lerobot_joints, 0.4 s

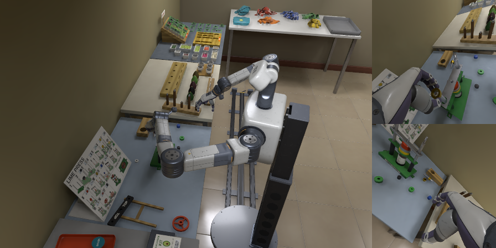R joints 20 98 -39 132 58 -39 37, 420 -356 946, 2 -5 -100, 96 28 0, 81, tips 15 -1 124, 24 95 125, 6 95 125, -10 40 66, -21 39 59. L joints 89 38 -90 99 76 -53 41, 585 47 1011, -10 -18 -98, -87 48 0, 21, tips 15 -25 124, 24 -61 125, 6 -61 125, -10 -43 56, -22 -42 51. Torso joints 711. Base. Camera 26 1223 2088, 25 -75 -62, -94 -33 2
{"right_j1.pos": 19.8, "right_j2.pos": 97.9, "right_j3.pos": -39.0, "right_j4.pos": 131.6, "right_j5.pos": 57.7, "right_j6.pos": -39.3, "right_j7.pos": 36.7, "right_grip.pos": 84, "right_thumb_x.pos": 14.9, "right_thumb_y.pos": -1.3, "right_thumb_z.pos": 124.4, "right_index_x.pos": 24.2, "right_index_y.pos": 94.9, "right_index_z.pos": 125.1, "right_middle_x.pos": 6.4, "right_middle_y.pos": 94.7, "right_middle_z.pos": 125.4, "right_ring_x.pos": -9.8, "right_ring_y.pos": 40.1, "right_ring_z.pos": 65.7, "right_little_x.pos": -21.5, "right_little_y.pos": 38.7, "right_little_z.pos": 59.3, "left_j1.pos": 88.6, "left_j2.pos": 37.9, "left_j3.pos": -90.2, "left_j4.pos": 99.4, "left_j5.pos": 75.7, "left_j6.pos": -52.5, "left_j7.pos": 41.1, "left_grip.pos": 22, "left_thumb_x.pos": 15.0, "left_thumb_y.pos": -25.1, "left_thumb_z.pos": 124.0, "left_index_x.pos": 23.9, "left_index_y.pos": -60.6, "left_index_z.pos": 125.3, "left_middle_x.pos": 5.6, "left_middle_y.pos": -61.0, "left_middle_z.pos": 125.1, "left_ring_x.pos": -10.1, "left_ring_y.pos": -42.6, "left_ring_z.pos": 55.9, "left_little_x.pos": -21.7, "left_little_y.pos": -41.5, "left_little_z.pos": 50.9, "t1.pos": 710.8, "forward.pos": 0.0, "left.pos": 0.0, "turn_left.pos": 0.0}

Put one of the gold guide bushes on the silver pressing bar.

{"right_j1.pos": 19.8, "right_j2.pos": 97.9, "right_j3.pos": -39.0, "right_j4.pos": 131.5, "right_j5.pos": 57.7, "right_j6.pos": -39.2, "right_j7.pos": 36.7, "right_grip.pos": 84, "right_thumb_x.pos": 14.9, "right_thumb_y.pos": -1.6, "right_thumb_z.pos": 124.5, "right_index_x.pos": 24.3, "right_index_y.pos": 95.7, "right_index_z.pos": 125.1, "right_middle_x.pos": 6.4, "right_middle_y.pos": 95.3, "right_middle_z.pos": 125.3, "right_ring_x.pos": -9.8, "right_ring_y.pos": 40.0, "right_ring_z.pos": 65.9, "right_little_x.pos": -20.9, "right_little_y.pos": 38.6, "right_little_z.pos": 59.4, "left_j1.pos": 87.3, "left_j2.pos": 37.9, "left_j3.pos": -90.8, "left_j4.pos": 99.7, "left_j5.pos": 73.5, "left_j6.pos": -51.5, "left_j7.pos": 42.0, "left_grip.pos": 6, "left_thumb_x.pos": 16.0, "left_thumb_y.pos": -35.0, "left_thumb_z.pos": 122.0, "left_index_x.pos": 22.9, "left_index_y.pos": -55.6, "left_index_z.pos": 123.3, "left_middle_x.pos": 5.6, "left_middle_y.pos": -56.0, "left_middle_z.pos": 123.1, "left_ring_x.pos": -10.2, "left_ring_y.pos": -42.8, "left_ring_z.pos": 55.6, "left_little_x.pos": -21.0, "left_little_y.pos": -40.7, "left_little_z.pos": 51.5, "t1.pos": 710.9, "forward.pos": 0.0, "left.pos": 0.1, "turn_left.pos": 0.0}
